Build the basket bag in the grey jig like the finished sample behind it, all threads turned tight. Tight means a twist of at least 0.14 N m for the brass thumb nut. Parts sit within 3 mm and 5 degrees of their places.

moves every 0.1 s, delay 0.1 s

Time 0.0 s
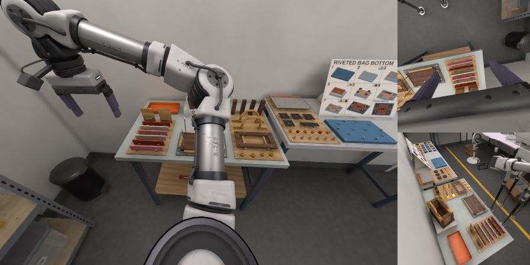C544 R425565336500600500400500504110e508539329

hold
R500498500
R500492500e500492500
R500484500e500484500
R500477500e500478500
R500473500e499476499
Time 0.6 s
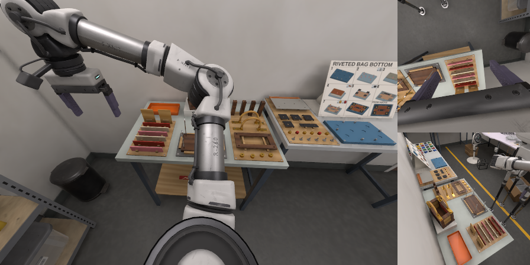C544 R425564336500600500400500504110e508539328

R500474500e499476499
R500478500e500478500
R500479500e500478500
R500479500e500478500
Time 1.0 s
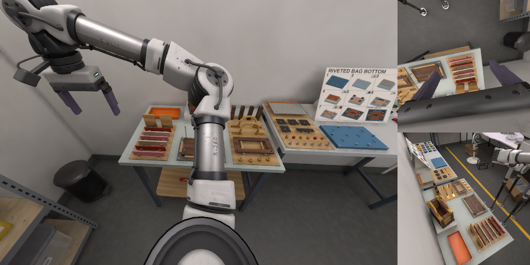C544 R425563336500600500400500504110e507539328

R500478500e500478500
R500479500e500479500
R500480500e500480500
R500481500e500480500
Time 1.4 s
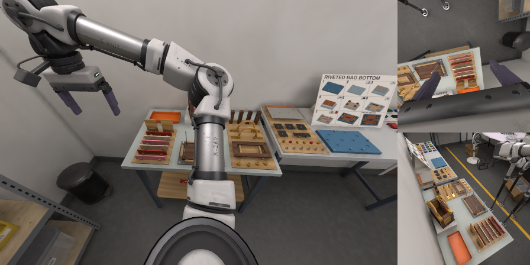C544 R425563336500600500400500504110e507539328

R500483500e501481501
R500489500e501486502
hold
hold
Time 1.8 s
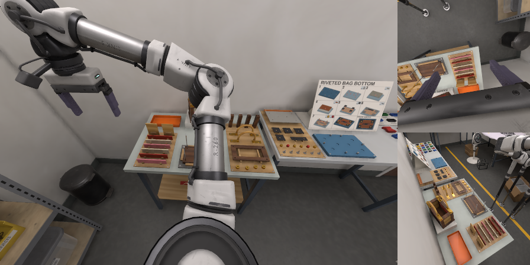C544 R425565336500600500400500504110e508540329

hold
hold
hold
B504499500
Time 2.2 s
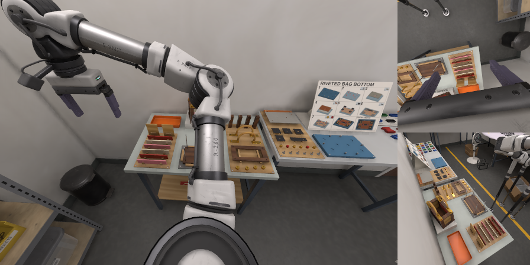C544 R425565336500600500400500504110e508540329

R500500500 B515495499
B530489497
B544484495
B552481494
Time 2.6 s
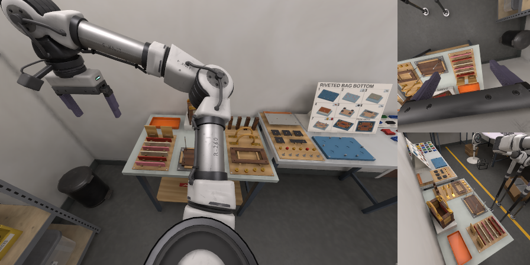C544 R425565336501600500400501504110e509540332

B555480495
B551482495
B541485496
B527491497
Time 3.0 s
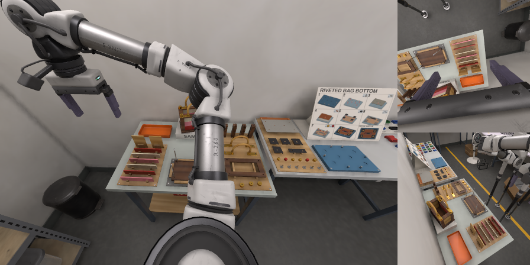C544 R425565336500600500400500504110e508540330

hold
hold
hold
hold
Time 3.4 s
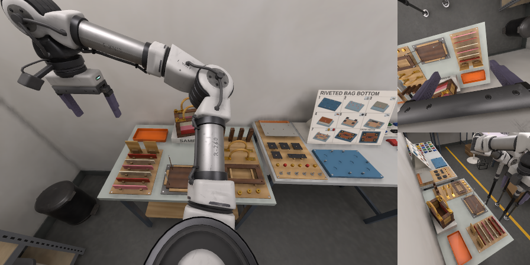C544 R425565336500600500400500504110e508540328

hold
hold
hold
hold
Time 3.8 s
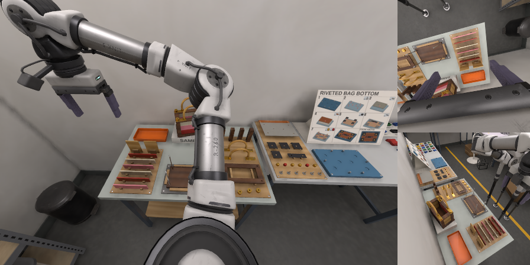C544 R425565336500600500400500504110e508540328

hold
R505493503
R511487506500501500460
R521492512500507500460
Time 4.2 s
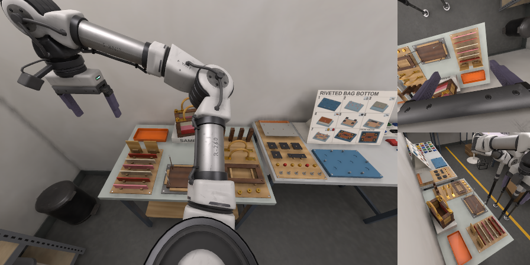C544 R426563337501600500400501504110e509539328

R530504518500514500460
R539513524500518500500
R544516526500519500500
R546517527500518500460
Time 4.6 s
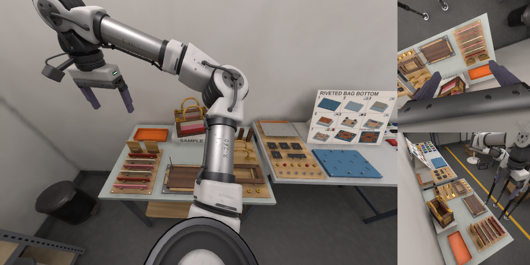C544 R437564343500600500402500520099e518540327

R547517527500518500460
R547516528500518500470
R547516527500519500500
R546516527500518499500
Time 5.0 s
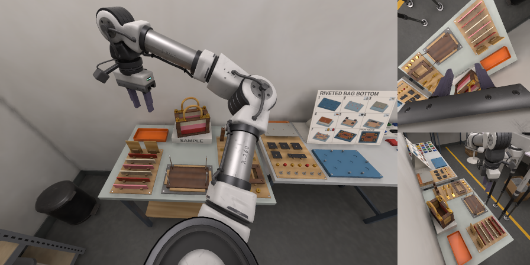C544 R456571354500600500411500545041e534545324

R546517527500518499500e530496482
R546517527500518500500e528494481
R547516527501519500500e525499484
R546516528500518500500
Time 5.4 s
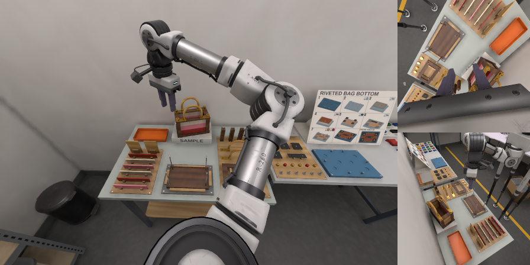C544 R475578365500600499425501566040e547545318

R546516528500518500500
R546516528500518500500
R546516527501518500500
R546516527501518500500
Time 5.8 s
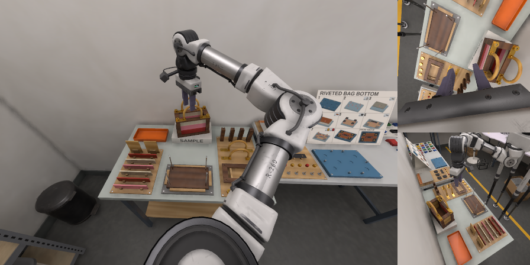C544 R494585376500600499445500583040e555549314

R546516526500518499500
R541517523500518499500
R536519521501518500500
R534526520501515500500
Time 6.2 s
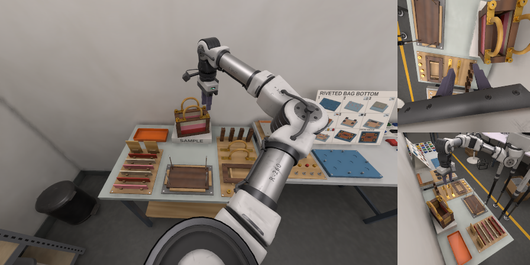C544 R512592386500600499468501595040e558552312

R534533521500511500500
R532540520500509500500
R530543518501510500500
R528545516501511500500
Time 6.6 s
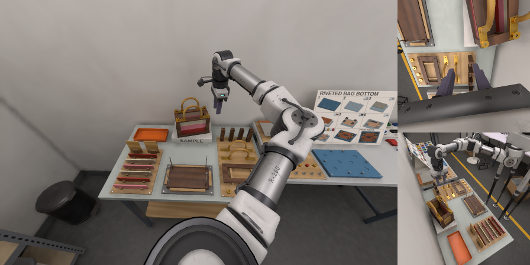C544 R526604395500600499485501599040e560559313

R527546516500512500500
R523547514500510499500
R517545510500506499500
R509536506501503500500
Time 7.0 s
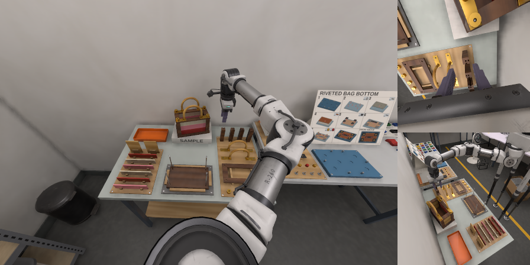C544 R537623401500600499501501600040e561568315

R504526503
R502513501
hold
hold
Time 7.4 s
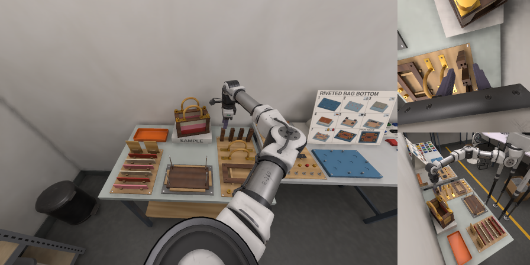C544 R539635402500600500504500600040e561574315

hold
hold
R498507498
R497515496
R497522496
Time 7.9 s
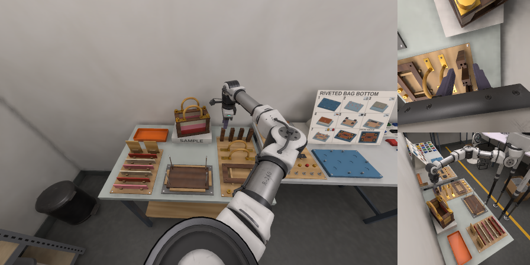C544 R539636402500600500504500600040e561574315

R498523499
R499521500
R500517500
R500510500
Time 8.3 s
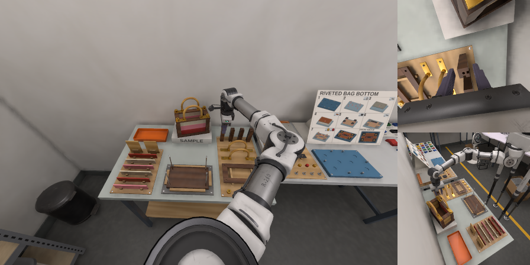C544 R538644401500600500504500600040e562579314

hold
hold
R500500500500500500460
hold
hold
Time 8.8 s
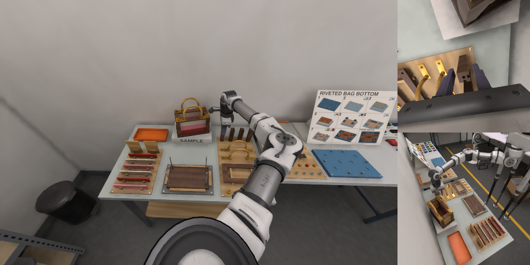C544 R538647401500600500504500600040e561580315

hold
hold
hold
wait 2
R500487500
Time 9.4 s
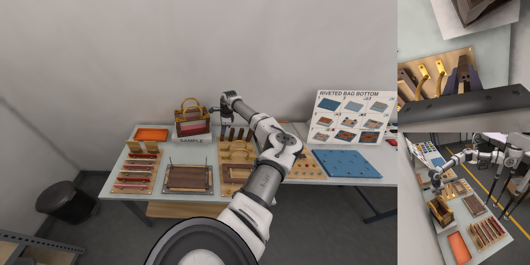C544 R538647401500600500504500600022e561580315

R500473500
R500457500
R498449498
R492448492
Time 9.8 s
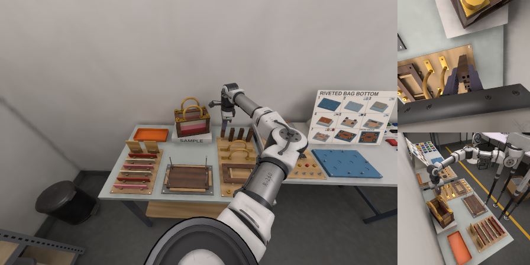C544 R538635401500600500504500600022e562575314

R483455483499500500500
R473468471
R465480462
R461487458499500501500
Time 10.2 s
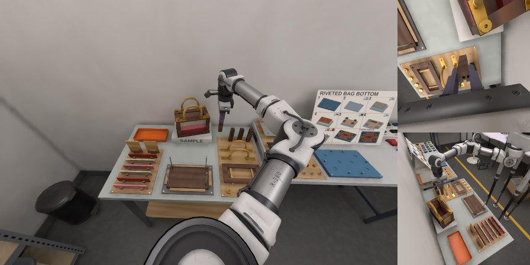C544 R530618393500600500504500600022e564565311

R460489458
R459491457
R459493457499500501500
R459493457
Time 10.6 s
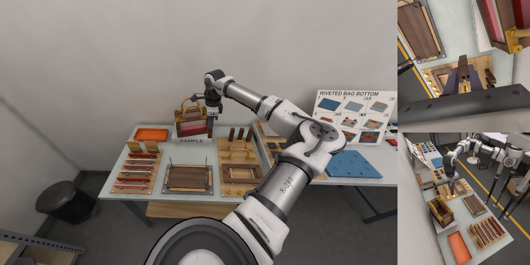C544 R514614376500600500504500600022e569561305

R459494457498500501500e501498498
R459494457e499499501
R458494457e496494503
R459494457499500501500
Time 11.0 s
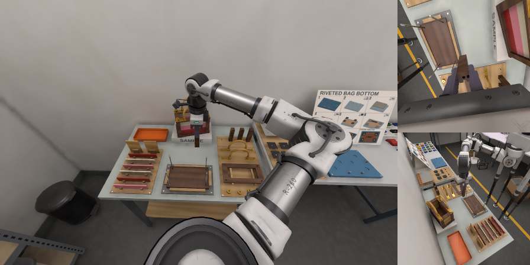C544 R497611358499600499504501600022e569559304

R459494457
R459494457499500502500
R459494457
R459495458499500501500
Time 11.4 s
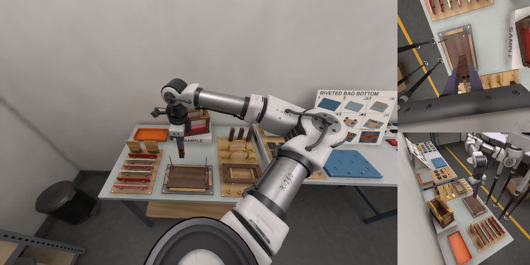C544 R481608341498600498504502600022e566555306

R461496460
R472503470499500501500
R483509482
R493508493
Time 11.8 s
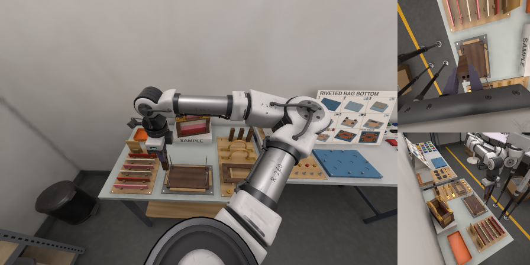C544 R467608327497600498504502600022e558550312

hold
hold
hold
R501501501
R501503503
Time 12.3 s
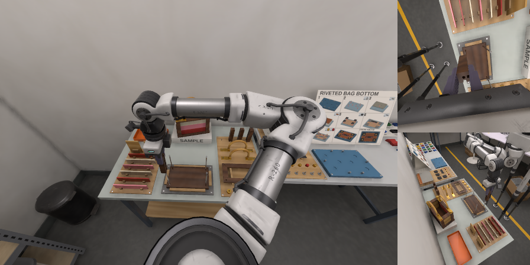C544 R466609326497600498504503600022e557551313

R501504504
R501505503501500500500
R501506501
R501506500
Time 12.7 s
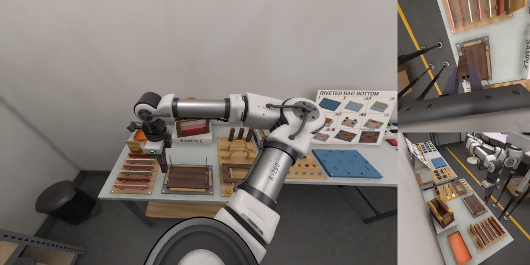C544 R467611327497600498504502600022e557552313

R500506500
R500506501
R500506500
R500506500
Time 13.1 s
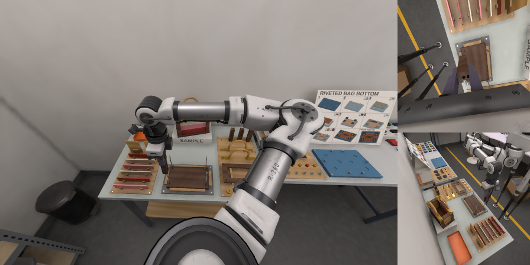C544 R467614327497600498504502600022e558553314

R500505500
R500503500
hold
hold
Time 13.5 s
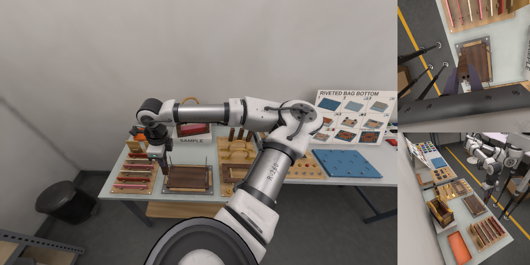C544 R467615327497600498504502600022e558554314

R499509499501500498500
R499519498502500497500
R499529498
R499533499501500499500
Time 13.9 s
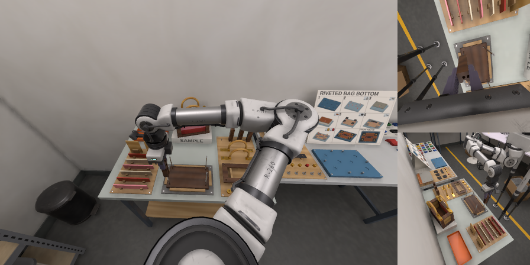C544 R466620326499600500504500600022e556554315

R500536500
R500536500
R500534500
R500529500
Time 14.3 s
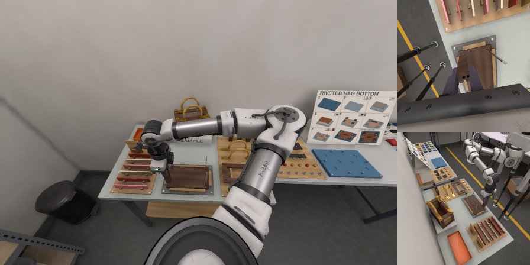C544 R466635326500600500504500600022e555560318

R500520500
R500512500
hold
hold
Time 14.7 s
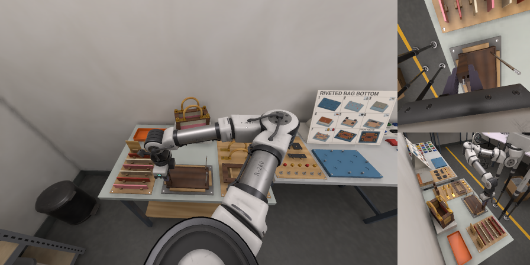C544 R466643326500600500503500600022e554564319

R500500500
hold
R500500500500500500512
hold
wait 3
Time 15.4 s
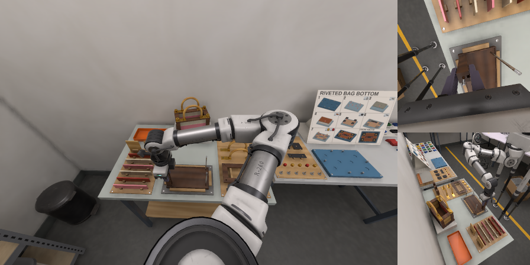C544 R466643326500600500503500600033e554564319

hold
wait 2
R500488500
R500475500
R502461502
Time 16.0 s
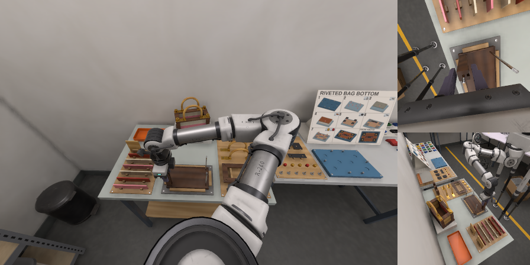C544 R466640326500600501504499600034e554564319

R506456505500500500507
R520466517
R534482529e525500478
R542494537
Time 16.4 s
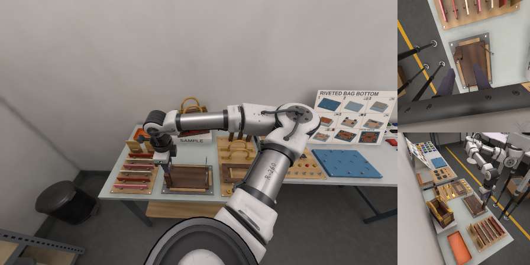C544 R472625331500600501503499600041e558556314

R543497538
R543498538
R543497537
R543498537
